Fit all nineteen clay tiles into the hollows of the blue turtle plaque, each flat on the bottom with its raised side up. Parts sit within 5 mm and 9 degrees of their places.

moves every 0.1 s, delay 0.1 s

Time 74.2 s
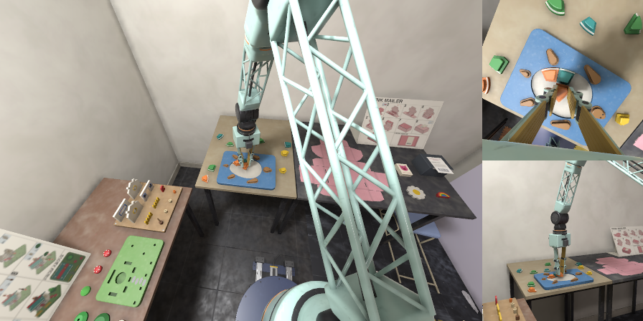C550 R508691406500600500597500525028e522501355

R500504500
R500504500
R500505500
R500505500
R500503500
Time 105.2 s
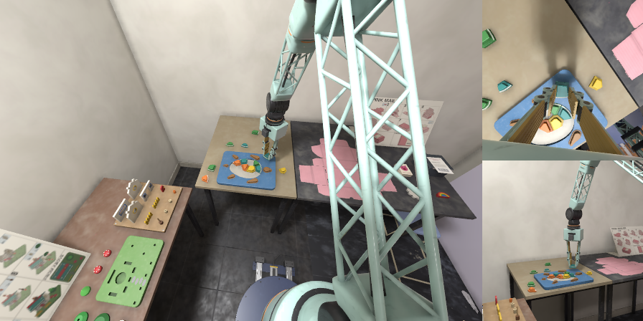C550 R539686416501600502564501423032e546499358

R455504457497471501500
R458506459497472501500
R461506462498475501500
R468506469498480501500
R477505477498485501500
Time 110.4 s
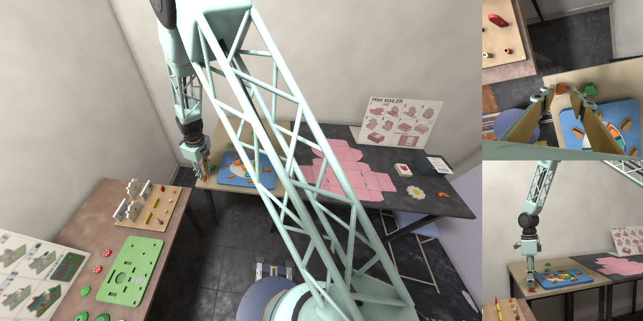C550 R450692386501600500544500590043e482504339

hold
R500504500
R500508499
R500512499
R500511499
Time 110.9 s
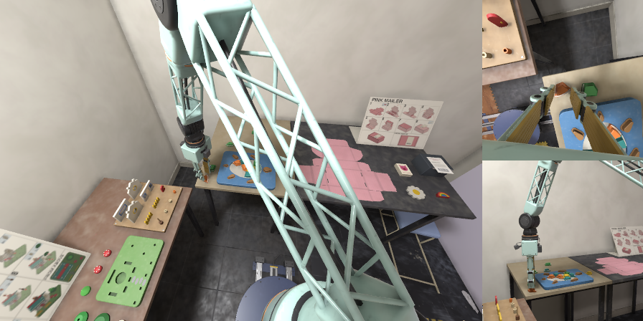C550 R451693386500600500545500590043e482505340

R500508500
R500505500501500500485
R500503500
R500501500500500500500
hold
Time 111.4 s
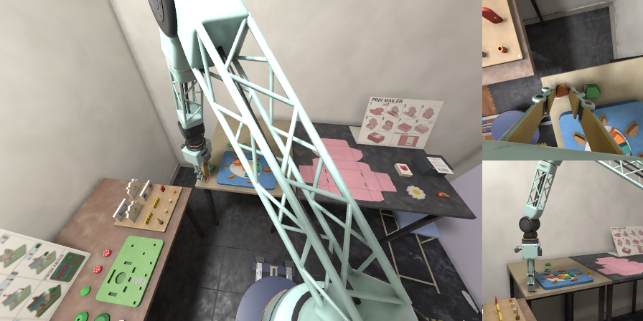C550 R451697386500600500545500589031e481507342

hold
R500495500
R501489500
R503485500500501500500
R509484501500504500500
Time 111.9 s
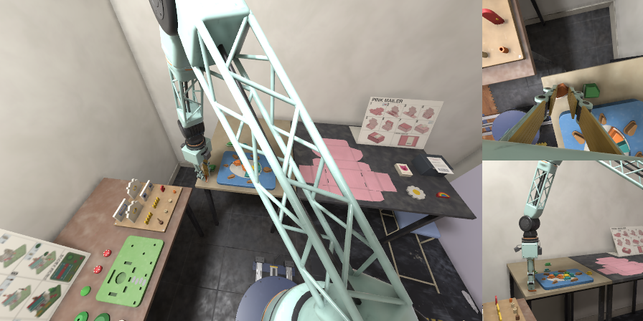C550 R451695386500600500545500590030e481506341

R522485502500510500500
R538487503500516500500
R553492504499522500500
R562494505499527500500
R567495504499529500500
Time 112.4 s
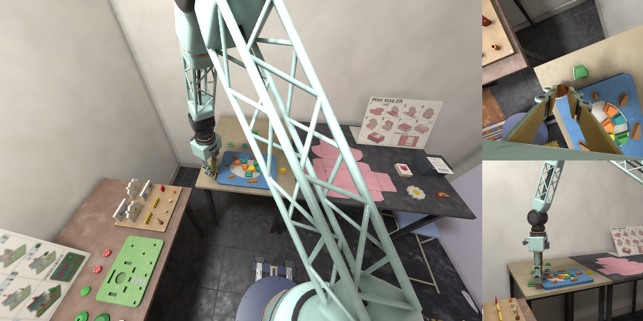C550 R462689387500600501559500581030e492498341

R568496504500529499500
R569497504500529498500
R568499505499529498500
R564502505499527498500
R559505504500525498500
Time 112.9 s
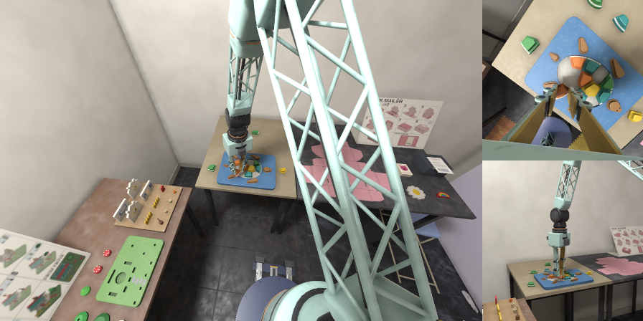C550 R500686390499600500594501535030e516493347

R547506503500520498500
R535505502500515498500
R520503502500509498500
R509502501500504498500
R503501501
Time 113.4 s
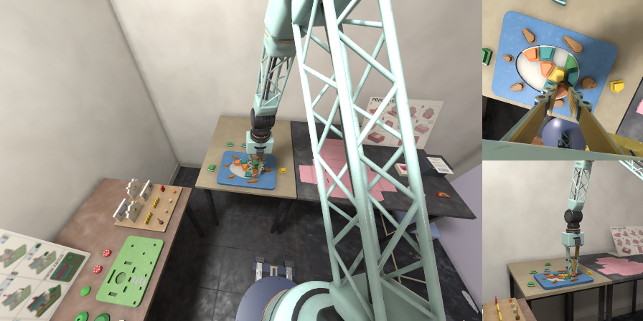C550 R522689391499600500600501503030e532493352

hold
R500500500500500499500
hold
hold
hold
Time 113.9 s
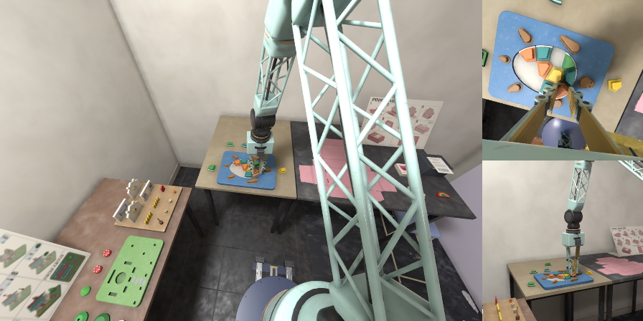C550 R523689392500600500600500502030e531493352

R500502501
R500504501
R500506500
R500506500
R500505500
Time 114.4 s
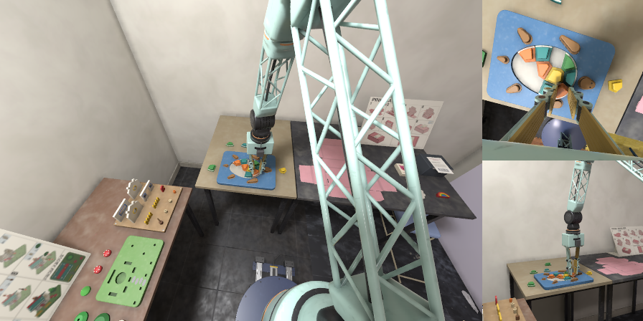C550 R523690392500600500600500502030e531495353

R500504500
R500504500
R500504500
R500504500
R500504500
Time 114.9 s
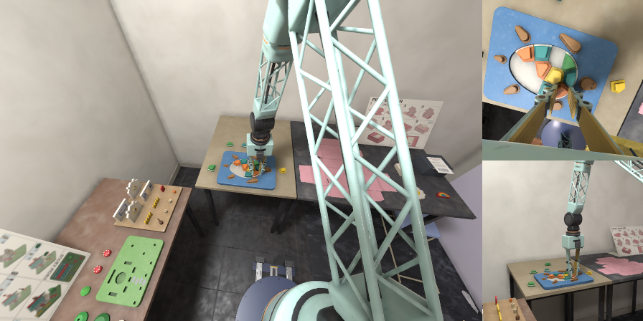C550 R523693392500600500600500502030e531497354

R500504500
R500502500500500500503
R500501500
hold
hold
